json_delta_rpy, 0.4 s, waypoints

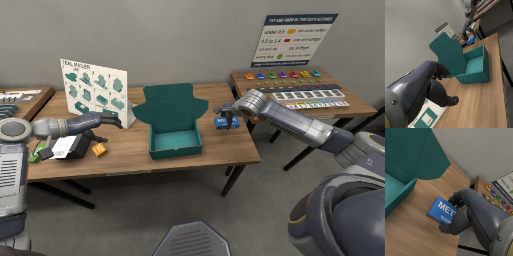R 540 -243 113, 1 0 -100, 100 -2 1, 53, tips 16 9 124, 21 77 125, 4 77 125, -12 77 122, -28 76 109. L 498 243 178, 21 -37 -91, -45 79 -42, 63, tips 15 -8 124, 21 -86 125, 4 -85 125, -12 -86 121, -27 -89 109. Base. Head -9 50. Camera 109 -12 622, 63 -10 -77, -16 -99 0

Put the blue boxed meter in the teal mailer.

{"right": {"position": {"x": -79.9, "y": 48.2, "z": 17.4}, "rotation": {"roll": 0.1, "pitch": 0.6, "yaw": 0.1}, "grip": 0.40, "thumb": {"thumb_x": -1.4, "thumb_y": 12.2, "thumb_z": -1.0}, "index": {"index_x": -0.1, "index_y": -6.5, "index_z": -0.7}, "middle": {"middle_x": 0.1, "middle_y": -3.2, "middle_z": -0.6}, "ring": {"ring_x": -0.6, "ring_y": -1.5, "ring_z": 0.3}, "little": {"little_x": 0.2, "little_y": 0.0, "little_z": 0.0}}, "left": {"position": {"x": -0.2, "y": -0.1, "z": 0.3}, "rotation": {"roll": 0.1, "pitch": 0.1, "yaw": -0.1}, "thumb": {"thumb_x": -0.2, "thumb_y": -0.5, "thumb_z": -0.1}, "index": {"index_x": 0.0, "index_y": -0.7, "index_z": 0.1}, "middle": {"middle_x": 0.0, "middle_y": -0.2, "middle_z": 0.0}, "ring": {"ring_x": 0.0, "ring_y": 0.2, "ring_z": 0.0}, "little": {"little_x": 0.1, "little_y": 0.0, "little_z": 0.0}}}
